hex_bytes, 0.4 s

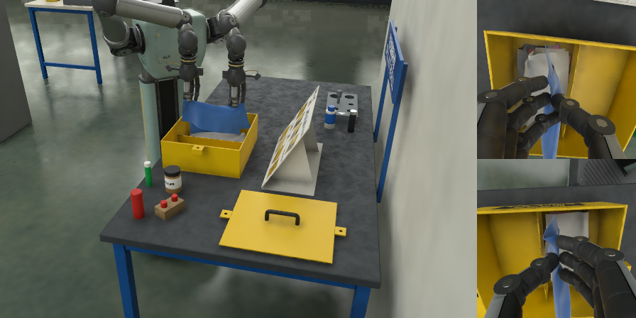R -191 689 1719, -2 100 1, 20 -1 98, 0, tips 0 -6 145, 23 8 145, 0 11 148, -23 9 145. L -4 694 1679, 0 100 -1, -20 -1 -98, 0, tips 0 2 145, 23 -18 145, 0 -14 149, -23 2 145. Base. Camera 912, 0 49 87, 100 -1 0

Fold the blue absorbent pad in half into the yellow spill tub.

7A56F48BD80F7F97E1FFF80080080080080080080080080080080080084B8FE9A38117FB7ECFFF800800800800800800800800800800800800800800800
